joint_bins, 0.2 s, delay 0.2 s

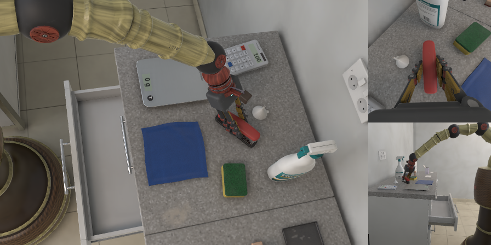R joints 0 53 33 43 -47 34 -93, 900 -114 319, 40 -41 -82, -77 -64 -5, 34. Torso joints 333. Camera 535 -436 1315, 19 33 -92, 97 -20 12

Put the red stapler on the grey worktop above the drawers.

128 127 128 129 129 128 127 0 128
